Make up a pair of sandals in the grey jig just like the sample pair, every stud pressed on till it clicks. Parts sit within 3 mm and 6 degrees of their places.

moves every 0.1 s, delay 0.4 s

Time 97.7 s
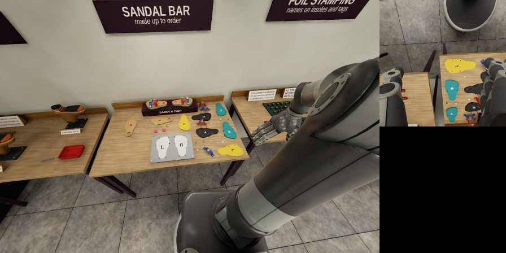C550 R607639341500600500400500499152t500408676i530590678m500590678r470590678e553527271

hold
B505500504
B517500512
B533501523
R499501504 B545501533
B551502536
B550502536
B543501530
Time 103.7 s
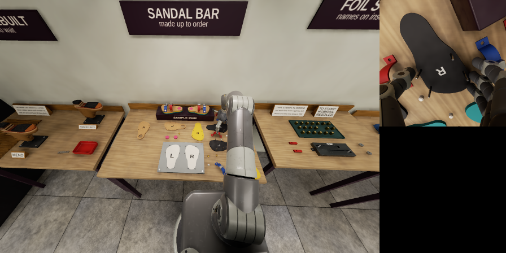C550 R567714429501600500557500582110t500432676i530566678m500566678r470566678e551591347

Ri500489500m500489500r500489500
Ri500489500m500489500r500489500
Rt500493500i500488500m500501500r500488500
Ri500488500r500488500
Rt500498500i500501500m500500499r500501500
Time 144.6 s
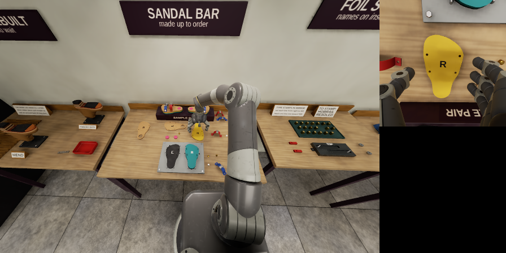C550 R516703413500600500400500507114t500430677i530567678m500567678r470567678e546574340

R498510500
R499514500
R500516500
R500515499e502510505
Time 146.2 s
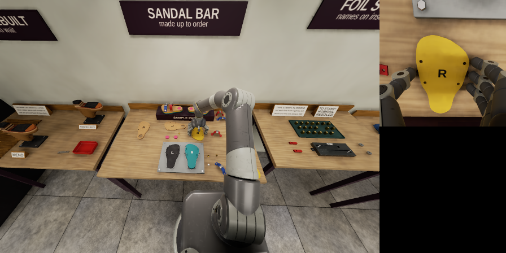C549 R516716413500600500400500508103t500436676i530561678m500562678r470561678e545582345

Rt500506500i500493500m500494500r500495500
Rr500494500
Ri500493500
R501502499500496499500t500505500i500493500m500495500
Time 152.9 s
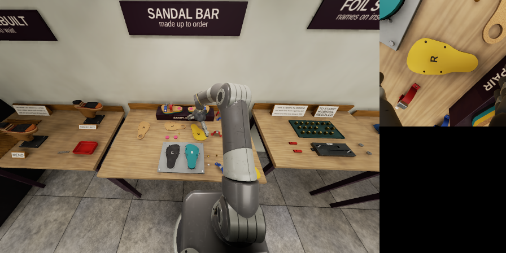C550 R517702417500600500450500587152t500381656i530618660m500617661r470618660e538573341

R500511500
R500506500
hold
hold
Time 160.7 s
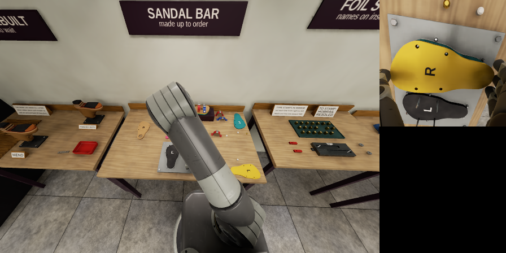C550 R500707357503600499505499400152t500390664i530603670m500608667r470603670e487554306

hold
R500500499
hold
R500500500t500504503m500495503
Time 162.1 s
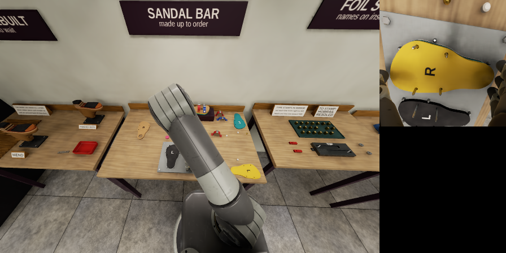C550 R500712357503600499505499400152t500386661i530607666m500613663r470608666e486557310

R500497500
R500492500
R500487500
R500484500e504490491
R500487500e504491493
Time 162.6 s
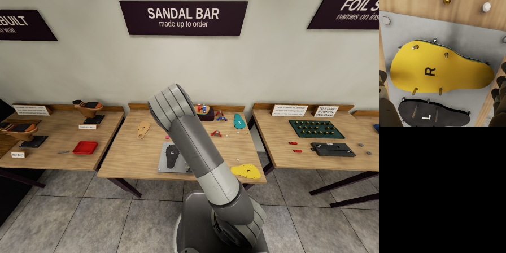C550 R500712357503600499505499400152t500384659i530614662m500615662r470614663e486557309

R500491500
R500495500
hold
hold
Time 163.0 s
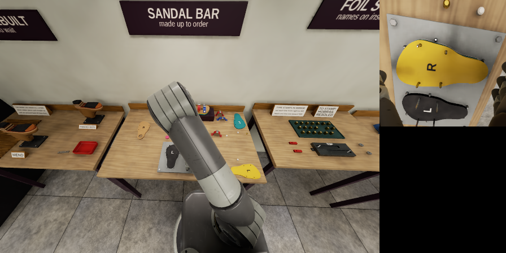C550 R500707357503600499505499400152t500383659i530614662m500615662r470614663e487554306

hold
B501500503
B505500512
B511500526
B516501540
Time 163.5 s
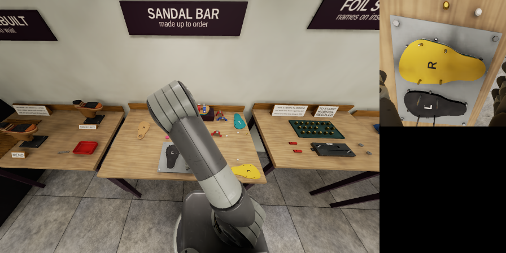C550 R500705357503600499505499400152t500383659i530614662m500615662r470614663e488553305

R499500500 B520501552
R498500499 B524501560
B527502568
B529502574
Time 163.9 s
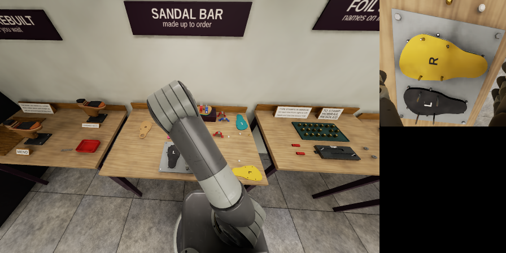C549 R500705357503600499505499400152t500383659i530614662m500615662r470614663e488553305

B530502575
B530502574
B529502572
B527502566
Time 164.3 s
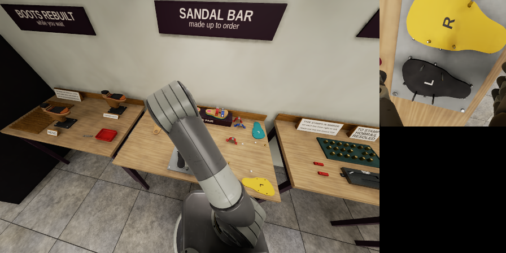C550 R500705357503600499505499400152t500383659i530614662m500615662r470614663e488553305

B524502559
B520501548
B515501535
B509501523
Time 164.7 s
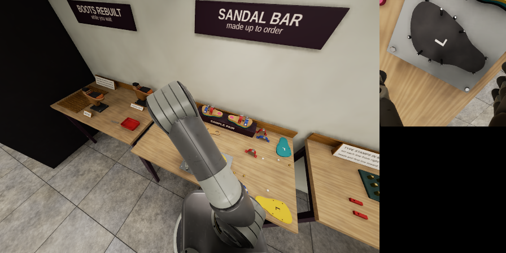C550 R500705357503600499505499400152t500383659i530614662m500615662r470614663e486553305

R501500500 B504501510
R502499500
hold
hold
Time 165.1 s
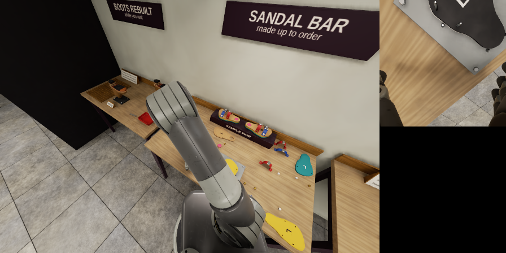C550 R500705357504600499505499400152t500383659i530614662m500615662r470614663e488553304

hold
R501496504500497500500t500498497i500503498m500503498r500503498 B500500500
R502492509500492500500t500497497i500504498m500504498r500505498
R503492520500483500500t500497497r500504498
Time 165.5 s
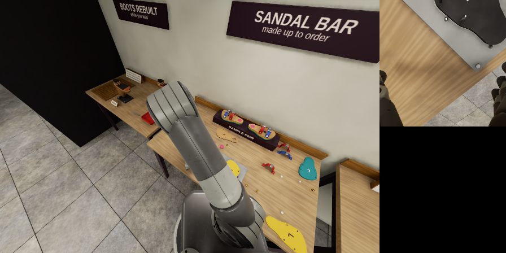C550 R500705357503600499505499400152t500383659i530614662m500615662r470614663e488553305

R504495530500473500500r500502499
R505498540500465501500
R506499545500461501500
R507500547500460501500
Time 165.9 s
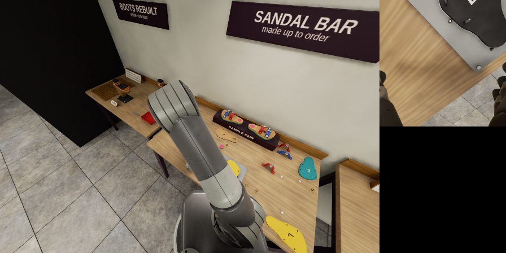C550 R501703359503600500511499401152t500383658i530616661m500617661r470617661e489552305

R506500547500459501500
R506500547500459501500
R506499547500459501500
R507499547500459501500
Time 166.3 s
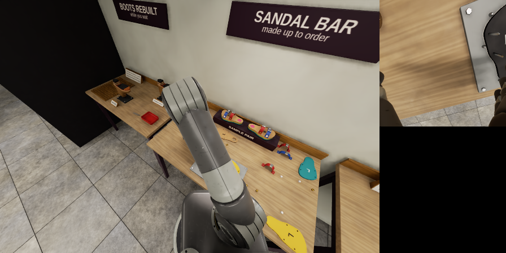C550 R503702375503600501558499419152t500381656i530618660m500619660r470618660e496555314

R507500546500459501500
R506500546500459501500
R506500547501459501500
R506500547501459500500
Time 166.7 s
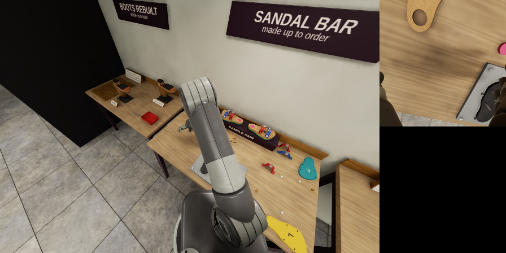C550 R505702396501600501595499469152t500381656i530618660m500619660r470619660e506562327

R506500546500460500500
R506500542500464500500
R505500536500470500500
R503500525501478501500
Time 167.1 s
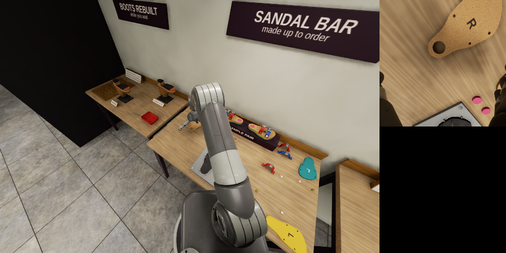C550 R508702417500600500595500532152t500381656i530618660m500619660r470619660e516573338

R501500515501487501500
R501499507501494500500
hold
hold
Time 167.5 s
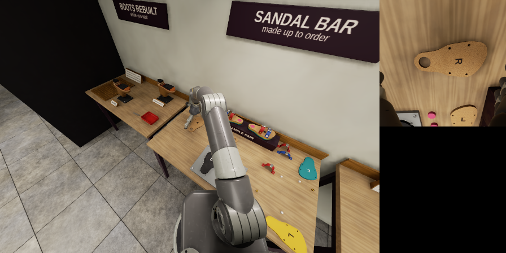C550 R511702435501600499563500577152t500381656i530618660m500619660r470619660e522590347

hold
R499506500500501500500
R499514500
R499523500
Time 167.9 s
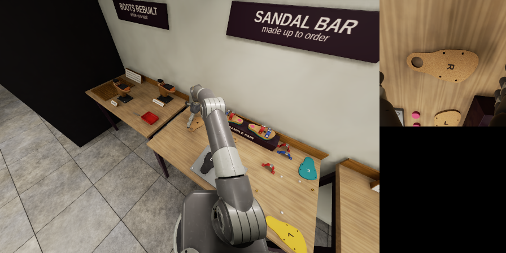C550 R512702439500600500553500585152t500381656i530618660m500619660r470619660e523595349

R500527500
R500528499
R500525500
R500520500
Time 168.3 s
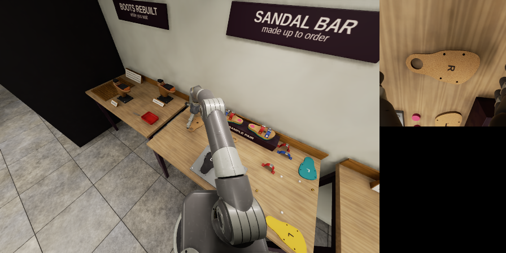C550 R511706439500600500553500585152t500381656i530618660m500619660r470619660e523599350

R500514500
R500507500
R500502500
hold
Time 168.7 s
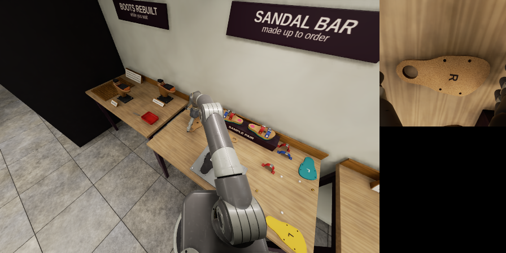C550 R511716439500600500553500585152t500381656i530618660m500619660r470619660e523605351

Rt500505504i500495502m500495502r500495502
Rt500513510i500487508m500487508r500487508
Rt500512511i500487509r500488508
Rt500502501i500499500m500501499r500500499
Rt500504503i500496502m500497502r500497502
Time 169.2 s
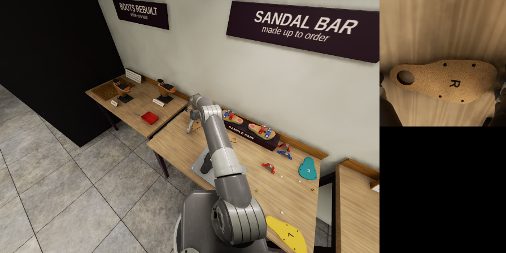C550 R511720439500600500553500585152t500381656i530618660m500619660r470619660e523607351

Rt500506503i500496502m500496502r500496502
Rt500507505i500494504m500494504r500494504
R500505500m500495503
R500508500
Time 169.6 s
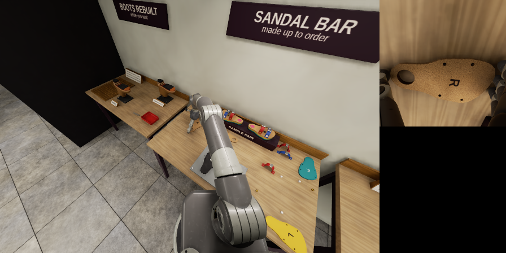C549 R511720440500600500553500585152t500388664i530609666m500610666r470609666e523607352

Ri500497502r500498501
Ri500498501
hold
hold
